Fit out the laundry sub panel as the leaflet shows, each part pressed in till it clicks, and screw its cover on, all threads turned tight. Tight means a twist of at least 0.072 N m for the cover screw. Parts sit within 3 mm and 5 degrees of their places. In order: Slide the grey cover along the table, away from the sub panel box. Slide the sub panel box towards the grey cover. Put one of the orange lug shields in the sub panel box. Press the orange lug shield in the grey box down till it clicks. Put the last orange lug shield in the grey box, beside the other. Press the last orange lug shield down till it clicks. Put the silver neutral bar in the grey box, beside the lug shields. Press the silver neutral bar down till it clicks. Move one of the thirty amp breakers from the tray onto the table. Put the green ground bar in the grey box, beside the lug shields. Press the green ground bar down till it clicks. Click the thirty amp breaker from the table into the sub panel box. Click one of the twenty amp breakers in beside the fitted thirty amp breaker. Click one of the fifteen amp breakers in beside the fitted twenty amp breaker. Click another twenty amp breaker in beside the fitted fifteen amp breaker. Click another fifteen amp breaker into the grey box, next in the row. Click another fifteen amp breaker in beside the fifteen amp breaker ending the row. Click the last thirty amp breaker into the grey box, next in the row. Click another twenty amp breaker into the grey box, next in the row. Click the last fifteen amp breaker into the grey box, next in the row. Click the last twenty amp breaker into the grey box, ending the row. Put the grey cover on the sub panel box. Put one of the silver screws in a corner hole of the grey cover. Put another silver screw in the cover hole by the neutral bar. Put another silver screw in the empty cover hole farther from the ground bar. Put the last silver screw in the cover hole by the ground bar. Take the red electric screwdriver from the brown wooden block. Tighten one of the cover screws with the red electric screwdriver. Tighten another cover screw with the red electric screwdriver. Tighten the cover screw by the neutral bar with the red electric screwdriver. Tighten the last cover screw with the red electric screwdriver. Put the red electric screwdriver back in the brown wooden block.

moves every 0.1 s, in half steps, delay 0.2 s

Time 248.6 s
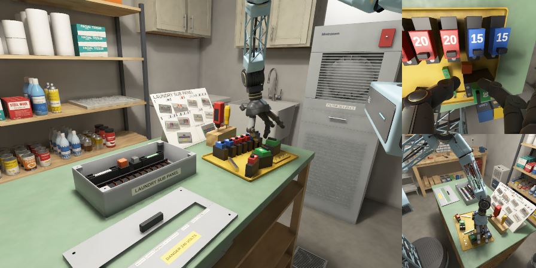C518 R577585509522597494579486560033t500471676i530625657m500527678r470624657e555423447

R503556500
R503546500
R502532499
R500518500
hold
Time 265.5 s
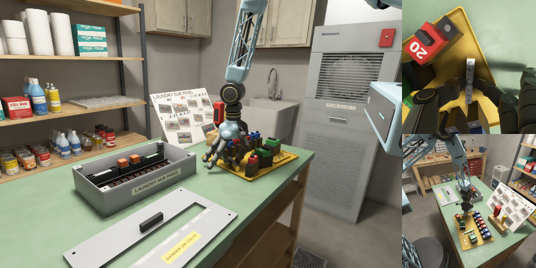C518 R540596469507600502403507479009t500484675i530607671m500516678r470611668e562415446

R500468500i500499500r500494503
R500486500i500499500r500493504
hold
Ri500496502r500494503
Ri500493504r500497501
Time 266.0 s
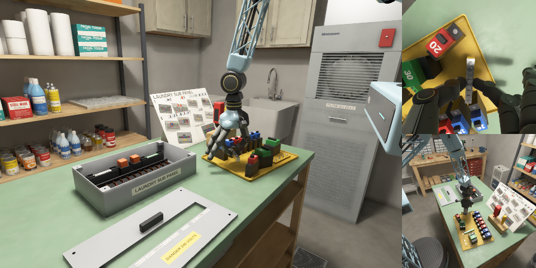C518 R540587469507600502403507479009t500484675i530607671m500516678r470601674e566409444

hold
R499490498i500494503r500498501
R497474500
R485456494500492500500
R464444488498480501500i500497501
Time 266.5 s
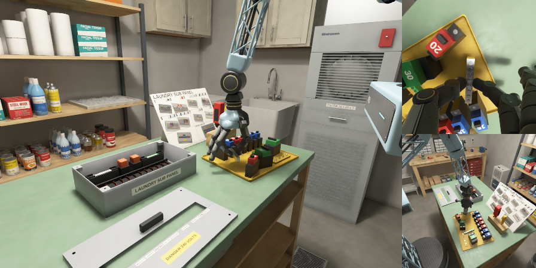C518 R540586469507600502403507479009t500484675i530600674m500516678r470596676e567408444

R433450477498462501500
R401466467497448503500i500497501r500499500
R381484458497436503500
R375494457500434503500
R375500457500434503500
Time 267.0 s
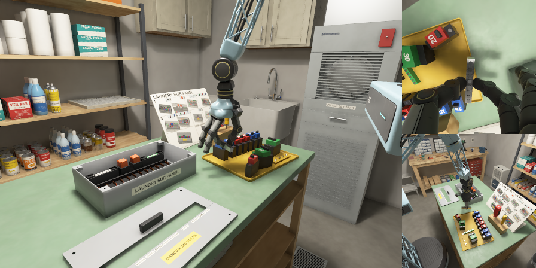C518 R525575464505600502413505452009t500484675i530595676m500516678r470594677e567404440

R373500458500434503500
R373500458500432503500
R375500457501432504500
R377500456501434504500
R375500457501434504500
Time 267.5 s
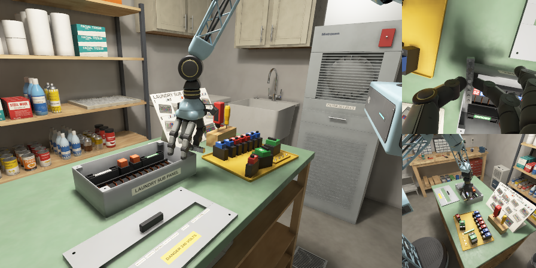C518 R493575453502600504455504411009t500484675i530595676m500516678r470594677e556413440

R375500460503434503500
R375500457503434503500
R375498454504434502500
R375498457505434503500
R375500457505434503500
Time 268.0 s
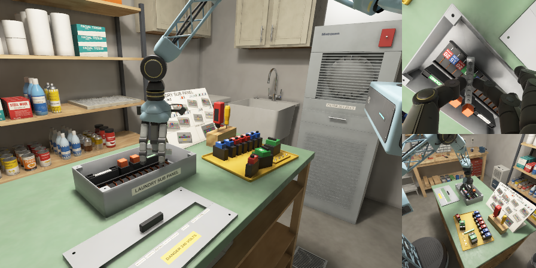C518 R461575443498600505512505401009t500484675i530595676m500516678r470594676e544427439

R375502457505434503500e445574483
R386502461505438503500e449572482
R404502467505448503500e455562480
R431504476504462502500
R456506484504476502500
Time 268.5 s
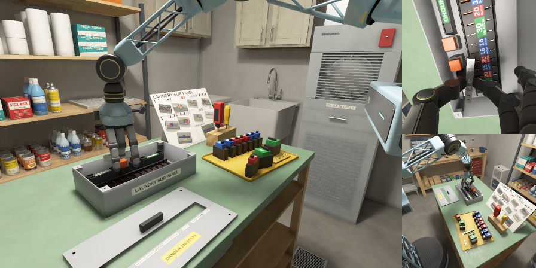C518 R428575432494600506567509426009t500484675i530595676m500516678r470594676e530445435

R477506490503488503500
hold
hold
hold
R498500501
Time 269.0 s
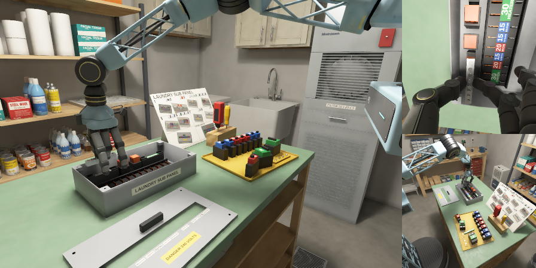C518 R422577430493599507575510434009t500484675i530595676m500516678r470594676e527450433

hold
hold
R500514503
R499530506
R499538506
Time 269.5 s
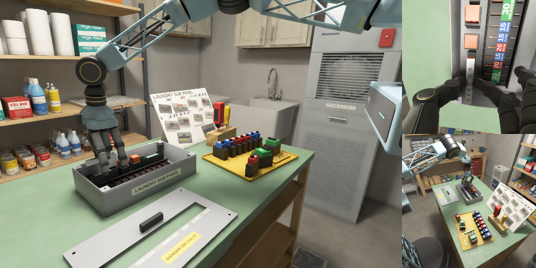C518 R422577430492599507574511434009t500484675i530595676m500516678r470594676e527450433

R500532503
R502526499
R502520499
R500516500
R500510500
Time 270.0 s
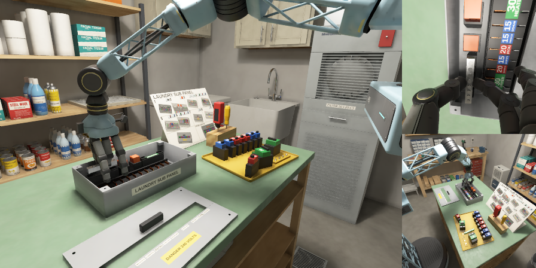C518 R422585430492599507574511434009t500484675i530595676m500516678r470594676e525456433

R497506497
R496504495
R496506495
hold
hold
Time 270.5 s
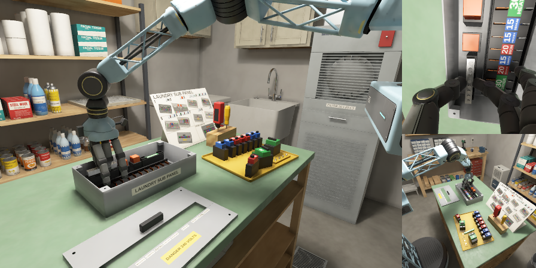C518 R421587430492599507574511434009t500484675i530595676m500516677r470594676e524457432

R500500500
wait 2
Rt500504499m500493498
R501500502t500501500m500499500
Rt500499500m500501500
hold
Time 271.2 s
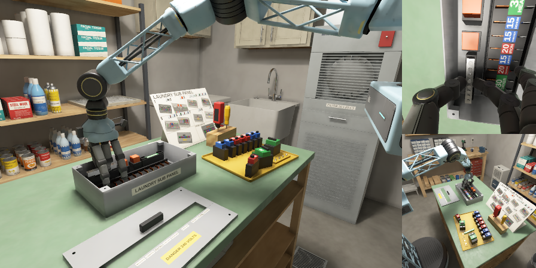C518 R421587430492599507574511434009t500483676i530595676m500516678r470594676e524457432

R500500500499500498500t500499500m500501500
Rt500498500
Rt500496500m500503500
hold
Rt500495500m500501500
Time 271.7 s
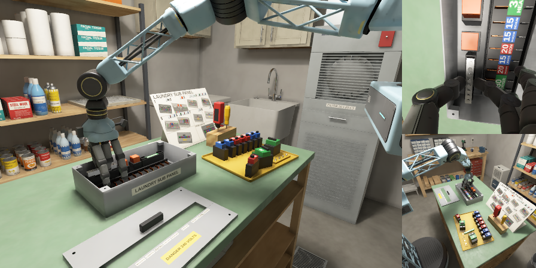C518 R422587430493599507575510434012t500482676i530595676m500518678r470594676e524457432

hold
Rt500495500
R500502503
hold
R501500502t500495501
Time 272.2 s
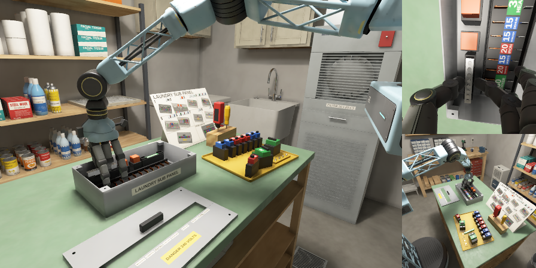C518 R422587430492599507575510434015t500480675i530595676m500519678r470594676e524457432

R501494502
R501488502
R500482500
R502482499t500499501i500502499r500502499
R508484494t500501501i500514492m500501500r500515492
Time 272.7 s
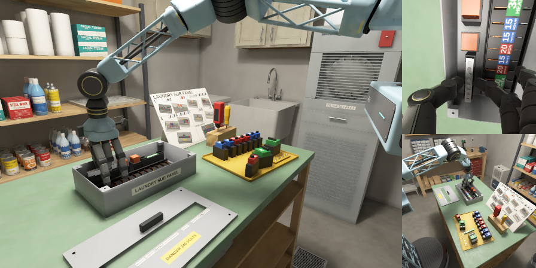C518 R422585430493599507574510434019t500477675i530595676m500519678r470594676e525455432

R519488485i500517491r500517491
R520492481i500517490r500517490
R519496482t500501500i500515490r500516489
R512502490i500513490r500514490
R505506496i500510492r500511492
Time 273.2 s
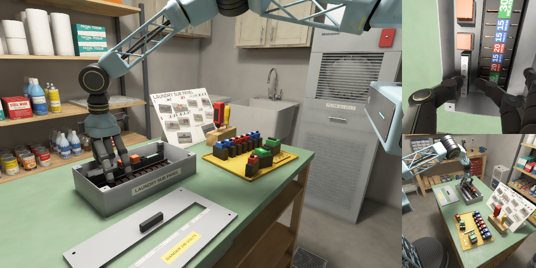C518 R425582426493599507575510434020t500477676i530614666m500520678r470614666e527450432

R502512499i500506495
R500516500r500502498
R500516500r500501499
R500522500i500501499
R502524499r500503497
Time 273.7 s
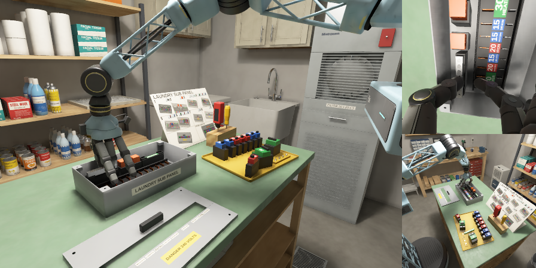C518 R426584426492599507574511434018t500478675i530624658m500520678r470622659e526450432

Rt500498501
hold
Rt500497502r500504497
hold
R503518497r500502498
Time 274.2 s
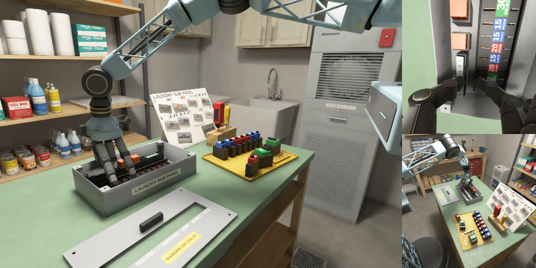C518 R426584426491599508574512434018t500479675i530624657m500520678r470622659e526450432

R503504497t500497502
R503490497t500494502m500503500e508500509
R506474501t500490502m500506500e513490513
R513462507497502500500t500490500m500509500
R538458521497510500500t500490499m500511500
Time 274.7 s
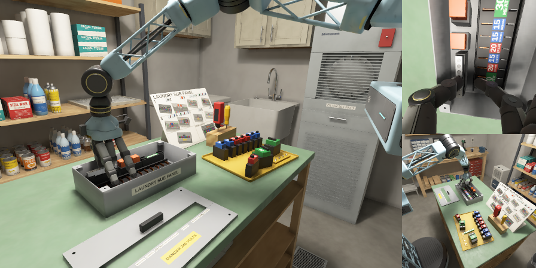C518 R426583426492599507574511434023t500475676i530624657m500521678r470625657e527449433

R566466534497518500500t500491499m500511500
R593476545496526501500
R612488556496532501500
R622496561494534499500
R623498562494534499500
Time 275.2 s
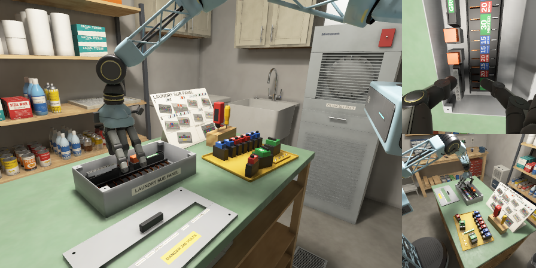C518 R441575433492599506564510424049t500463676i530624657m500535678r470624657e540434439

R622498561494534499500
R622500561495534497500e573458536
R620500559495532497500
R622502561496532498500
R622498561494534499500
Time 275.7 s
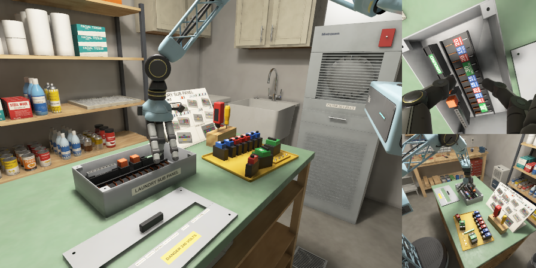C518 R472575448493600505539507408051t500462676i530625657m500536678r470624657e558421448

R622500558494534499500
R622500561496534498500
R622500561496532498500
R620500559496532498500
R622500561496534498500
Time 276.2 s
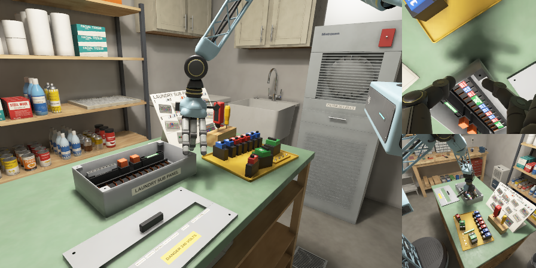C518 R502575463494600503510503401051t500462676i530625657m500536678r470624657e576411453

R622500561496534498500
R620500559496534498500
R620500559496532498500
R622500561496532498500
R622500561496534498500
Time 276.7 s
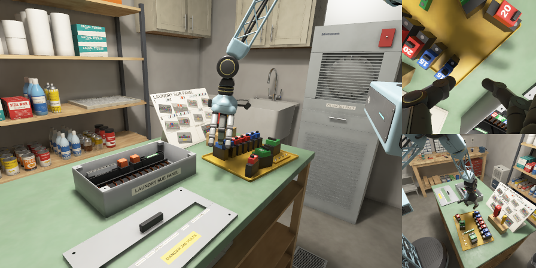C518 R533575478495600501481500402051t500462676i530625657m500536678r470624657e595407457

R620500559496534498500
R620500559497534497500
R620500559497534497500
R619502558497532497500
R612502556496530498500
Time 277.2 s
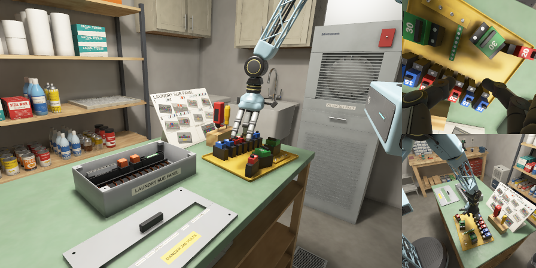C518 R564575493497600499453498412051t500462676i530625657m500536678r470624657e616405461

R596504548496526498500
R574504538499522498500
R546508522500514497500
R526508513502508499500
R509506505
